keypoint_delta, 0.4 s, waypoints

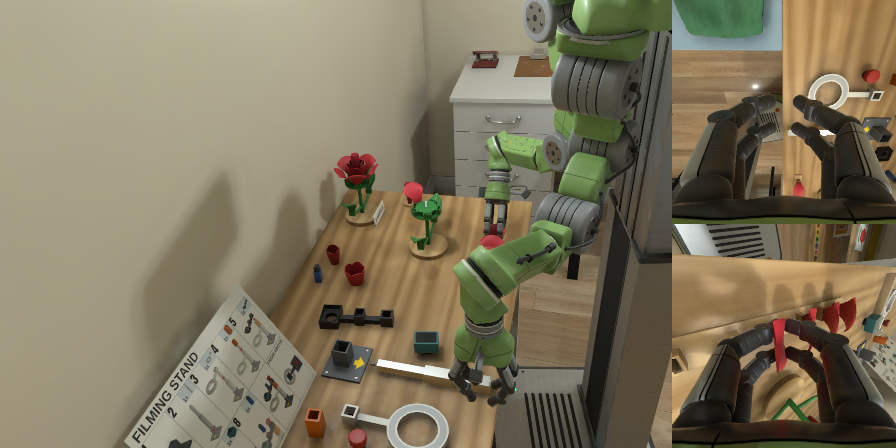R 313 1044 1378, -21 79 -57, -27 -61 -74, 0, tips 19 -7 146, 18 7 146, -18 7 145, -18 -7 146. L 140 840 675, 0 100 0, -93 0 36, 18, tips 18 17 146, 18 -17 147, -18 -17 147, -18 17 147. Base. Camera 1094, -8 56 82, 99 14 0

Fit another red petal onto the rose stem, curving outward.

R500477502500500500501500500t500522488i500469480m500470482r500530481 L500500500504500499496500502t500500500i500500500m500500500r500500500 B500500500
